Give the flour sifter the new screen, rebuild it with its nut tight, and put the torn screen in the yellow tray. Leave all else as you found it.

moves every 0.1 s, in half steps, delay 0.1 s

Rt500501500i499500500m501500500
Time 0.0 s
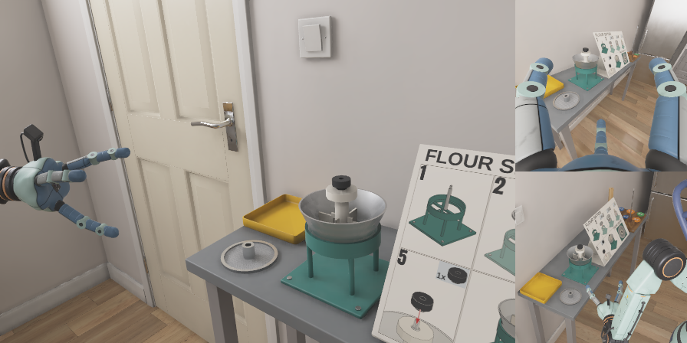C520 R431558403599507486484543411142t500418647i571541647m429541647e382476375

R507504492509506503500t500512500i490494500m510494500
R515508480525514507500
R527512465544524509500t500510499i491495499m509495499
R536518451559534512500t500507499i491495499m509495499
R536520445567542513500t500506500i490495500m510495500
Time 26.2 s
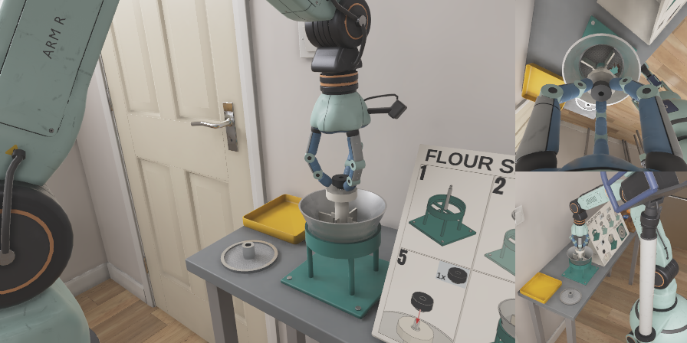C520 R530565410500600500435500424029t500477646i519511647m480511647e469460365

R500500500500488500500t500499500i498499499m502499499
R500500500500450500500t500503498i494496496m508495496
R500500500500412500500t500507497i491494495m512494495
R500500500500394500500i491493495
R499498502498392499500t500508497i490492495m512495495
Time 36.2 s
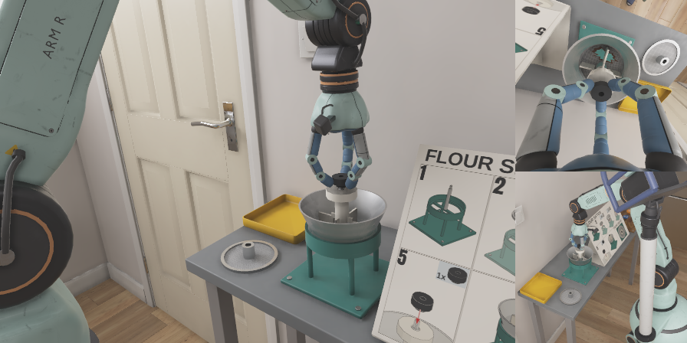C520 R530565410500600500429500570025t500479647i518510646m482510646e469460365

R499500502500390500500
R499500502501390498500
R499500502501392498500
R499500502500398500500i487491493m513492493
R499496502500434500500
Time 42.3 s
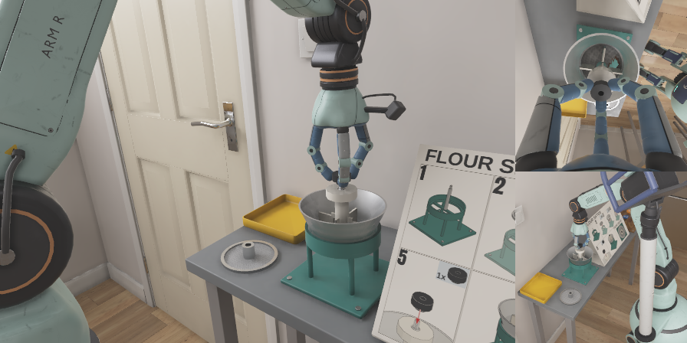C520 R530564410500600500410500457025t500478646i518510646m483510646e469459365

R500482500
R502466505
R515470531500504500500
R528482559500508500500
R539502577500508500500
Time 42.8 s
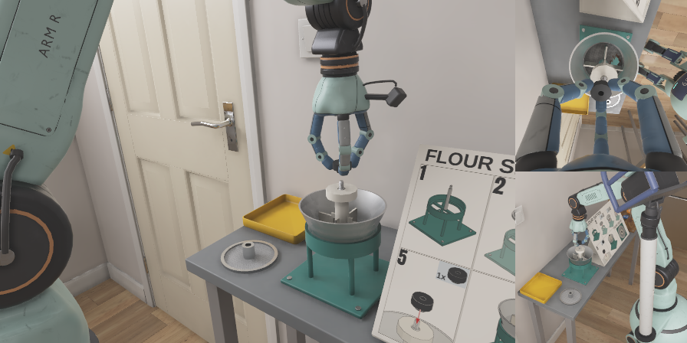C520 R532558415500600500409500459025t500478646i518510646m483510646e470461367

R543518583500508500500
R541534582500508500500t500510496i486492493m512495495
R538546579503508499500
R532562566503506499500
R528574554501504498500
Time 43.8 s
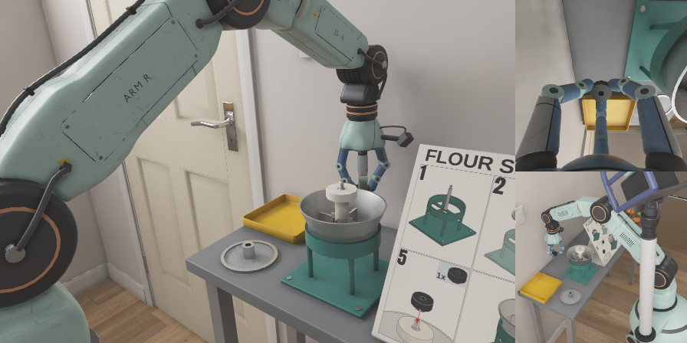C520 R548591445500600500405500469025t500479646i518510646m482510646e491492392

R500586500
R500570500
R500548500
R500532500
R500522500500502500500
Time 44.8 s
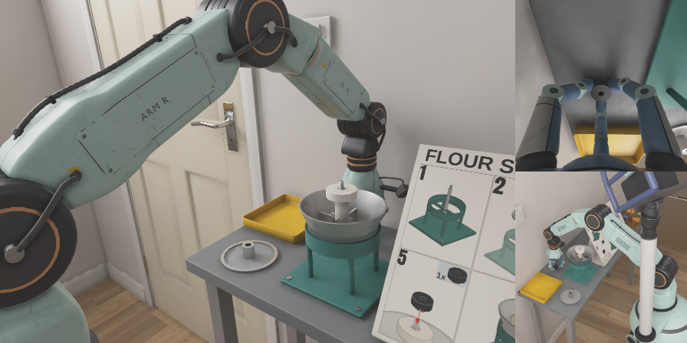C520 R548612445500600500405500470025t500479646i518510646m482510646e495501395

R500498500t500499500i501500500m499501500
Rt500497500i503501500m498502500
Rt500495500i504502500m496503500
R500494500t500482500i516509499m485509500
R500476500t500484500m485508500
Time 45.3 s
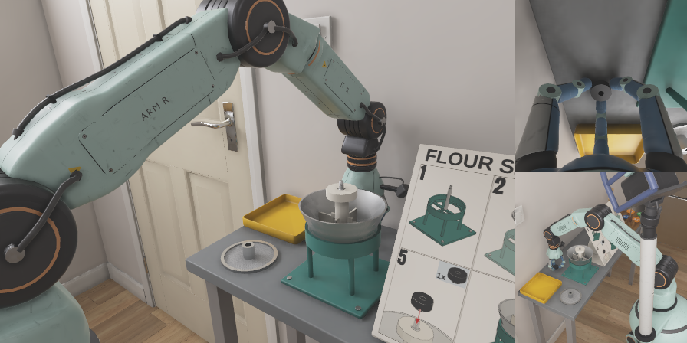C520 R548611445500600500405500470041t500470646i524513647m476514646e495501395

R500456500i511507500m489506500
R499430497t500497500
R499410497
R500400500
R498400499500502500500
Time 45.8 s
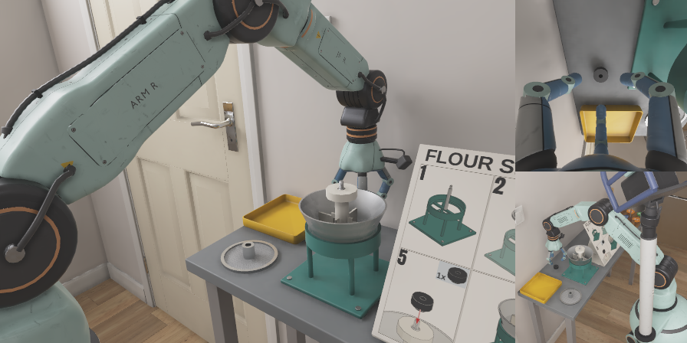C520 R548591445500600500405500470064t500460646i535520647m465520646e490490391

R496402492500506500500
R493402483499510502500
R485408471499514502500
R479412459499518502500
R473420444497522501500
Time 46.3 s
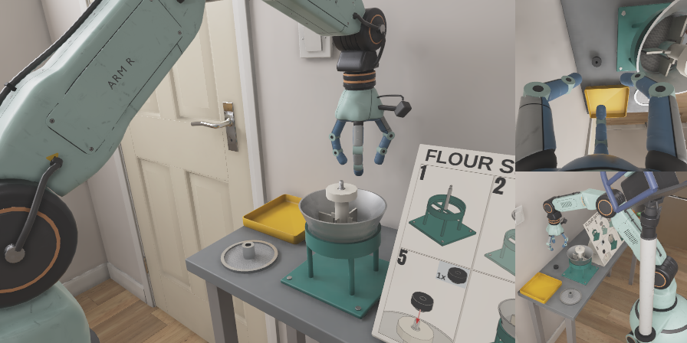C520 R544565439500600501402500480064t500460646i535520647m465520646e483476382

R469434432498526499500
R463450423500528500500
R459462418499530502500
R461480418499530502500
R466494429499528502500
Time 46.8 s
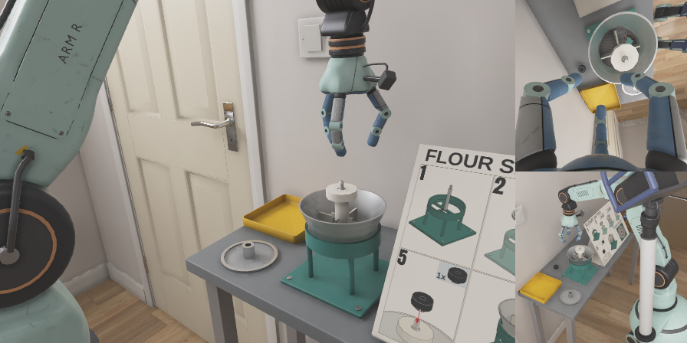C520 R534552418501600501400501507064t500460646i535520647m465520646e469460367

R476506449497524501500
R483512469497520501500
R493510485
hold
hold
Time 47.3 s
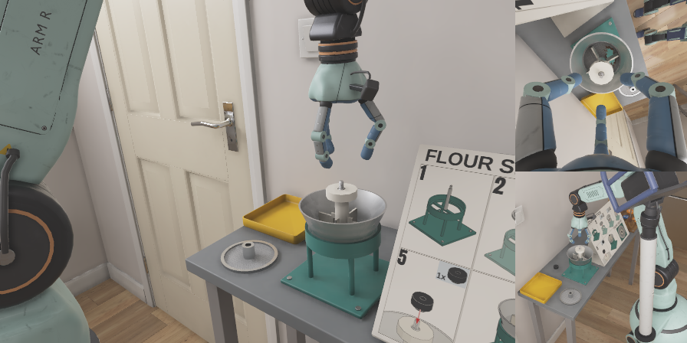C520 R530554410500600500402500521064t500460646i535520647m465520646e465457362

hold
hold
R500518500
R500536500
R500550500
R500554500
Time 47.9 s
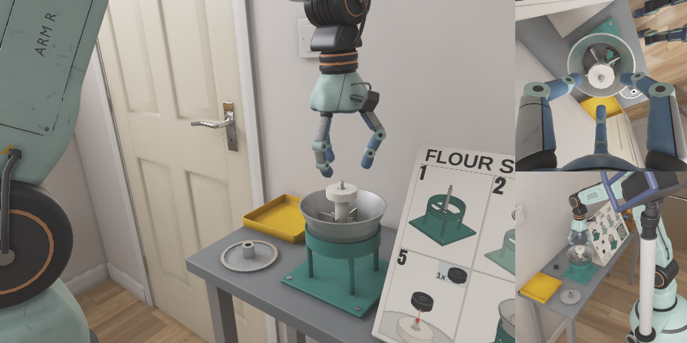C520 R530561410500600500402500521064t500460646i535520647m465520646e468459364

R500546500
R500536500
R500528500
R500522500
R500512500
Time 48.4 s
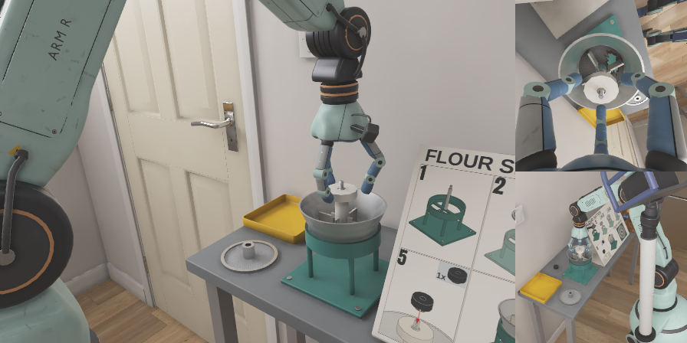C520 R530570410500600500402500521064t500460646i535520647m465520646e471461366

hold
hold
R500500500t500504500i496497500m504498500
hold
Rt500504500i496497500m504498500
Rt500504500i495498500m504498500
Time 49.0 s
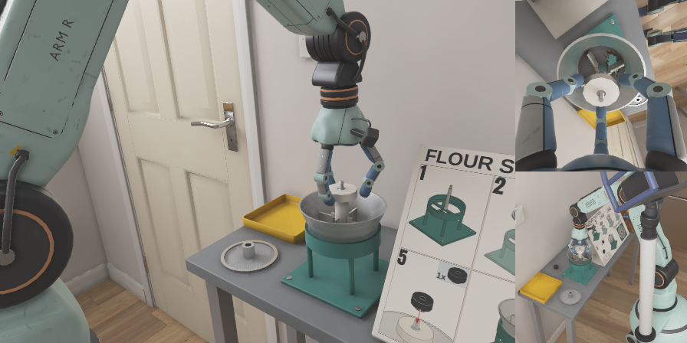C520 R530571410500600500402500521056t500463646i531518647m469518646e471461366

Rt500504500i495498500m504498500
Rt500504500i495498500m504498500
Rt500504500i500500499m504498500
Rt500500501i499499499m500499500
Rt500506499i490494497m508495498
Rt500512496i482489494m515491494
R500498500t500516494i478487491m520488491
R500486500
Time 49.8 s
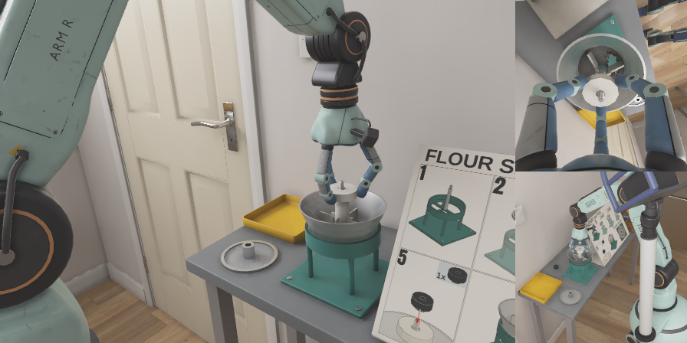C520 R530571410500600500402500521046t500469646i527515646m473515646e471461366

R500468500m520489491
R500448500
R500432500i479489491
R500426500
R502426501
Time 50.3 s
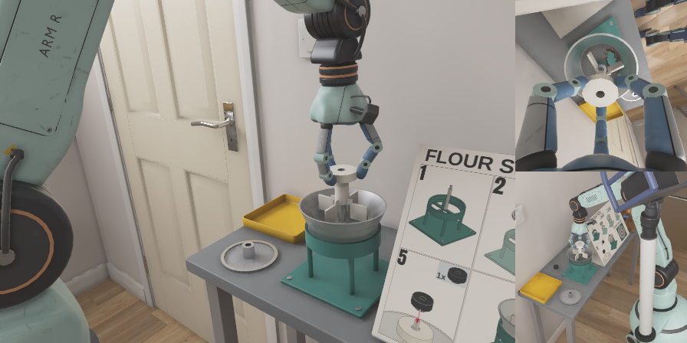C520 R530558410500600500402500521046t500469646i527515646m473515646e466458363

R508428503
R520436509
R551462522
R583492536
R597516543
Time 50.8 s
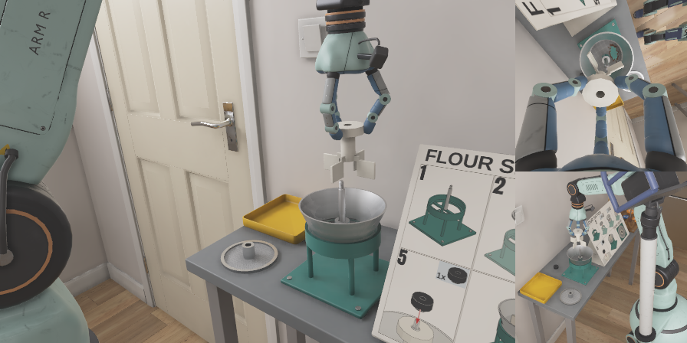C520 R538543413500600500402500521046t500469646i527515646m473515646e472461366

R593532543
R584548538
R575562533
R562578528
R550594522
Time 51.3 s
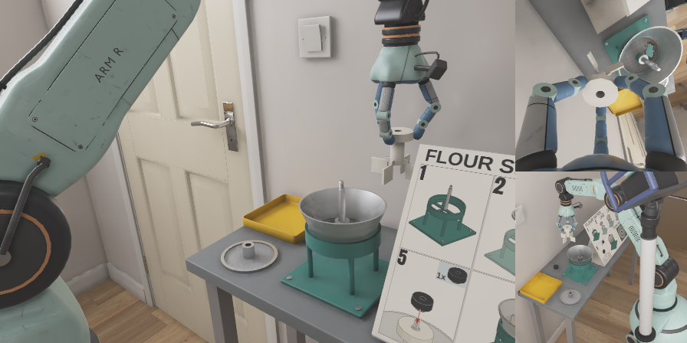C520 R562555424499600500402499521046t500469646i526515646m473515646e492481378

R530600513
R513606507
R503606503
R502598501
R500578500
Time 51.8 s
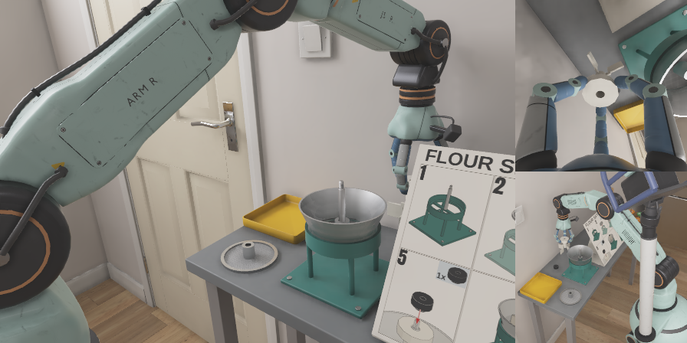C520 R567583426499600500402500521046t500469646i526515646m473515646e499492382

R498556499
R500538500
R500526500
R500514500
hold
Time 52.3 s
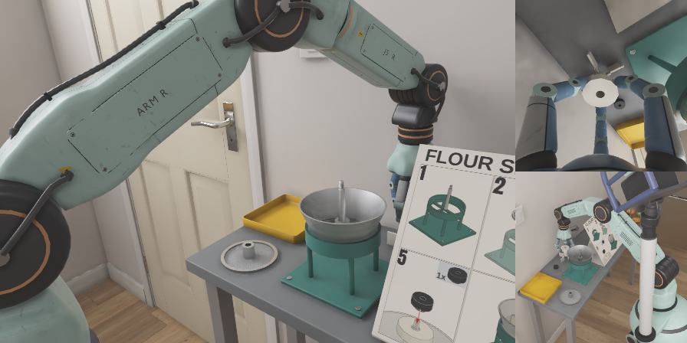C520 R567595426500600500402500521045t500469646i526516646m473515646e501496383

hold
R500502500t500508498i489494497m511495497
R500500500t500501500i499500500m501500500
Rt500498500i502501500m498501500
R500500500t500496500i503502500m497502500
Rt500492500i507504500m494504500
R500494500m494503500
R500476500t500496500
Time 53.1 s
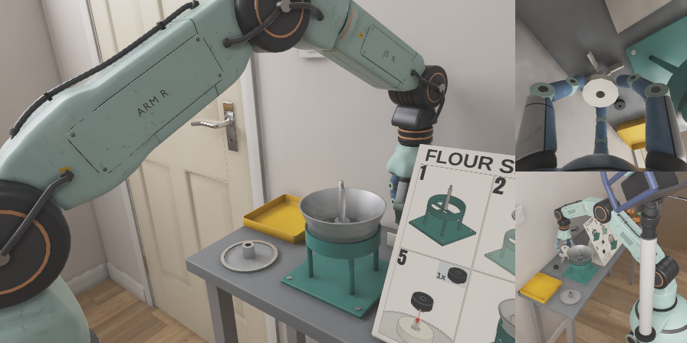C520 R567595426500600500402500521058t500462647i532519647m468519646e501496383

R498452499m498501500
R492426497
R486408493
R471404486
R458408481
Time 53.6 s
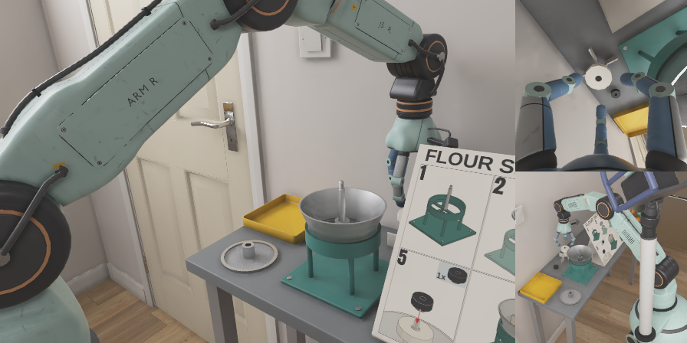C520 R565577425500600500402500521064t500460647i535520647m466520646e494484379

R441420475
R428434468
R419448465
R411460462
R413478463
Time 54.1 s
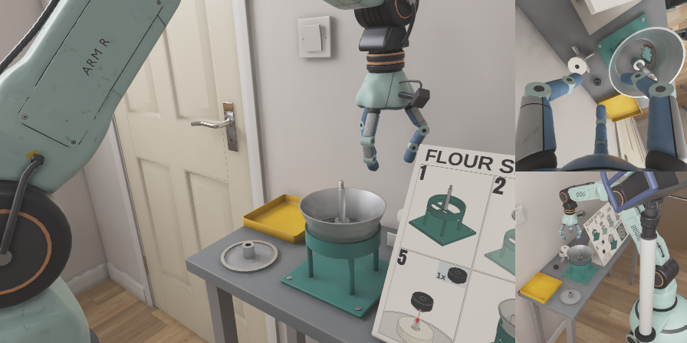C520 R546558417501600500402501521064t500460647i535520647m466520646e476465369

R423494466
R442506473
R464512483
R483510494
hold
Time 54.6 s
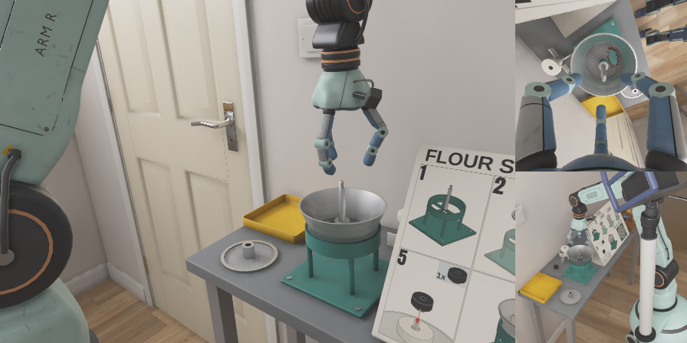C520 R530558410500600500402500521064t500460647i535520647m466520646e466458363

hold
hold
R501520498t500506500i495497500m505497500
R500540500t500512500i490494500m510494500
R502550501t500508500i493495500m507496500
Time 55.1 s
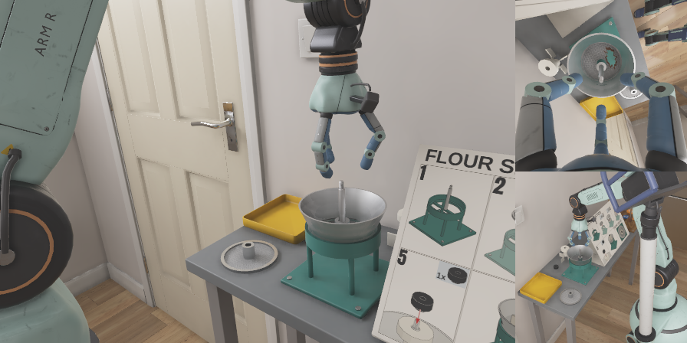C520 R530561410500600500402500521058t500464647i532519647m468519647e468459364

R500552500t500504499i494496499m506496499
R500554500t500503500i496498500m503498500
R500552500t500506499i493496498m506496498
R500550500t500502500i498499500m501499500
R500546500t500505499i493496498m507496498
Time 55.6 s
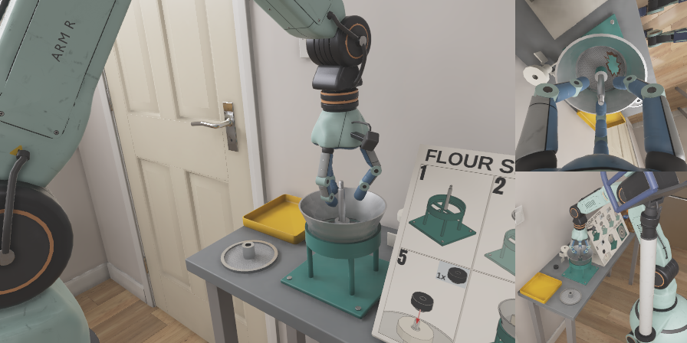C520 R530575410500600500402500521036t500474646i522513646m477513646e473463368

R500542500t500499501i502501501m499501501
R500538500t500498501
R500534500
R500526500
R500514500
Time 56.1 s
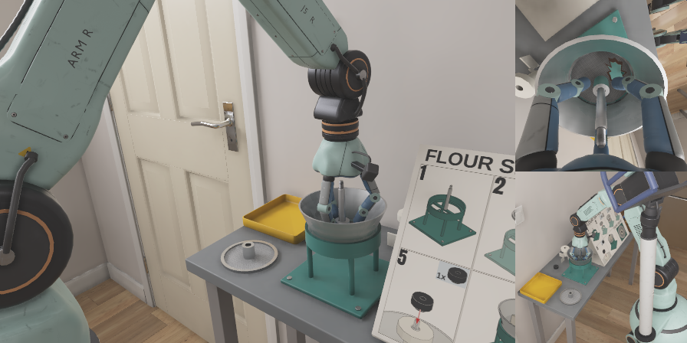C520 R530586410500600500402500521038t500473647i523513646m477513646e477466371

hold
hold
Rt500505500i496498500m504498500
hold
Rt500505500i496498500
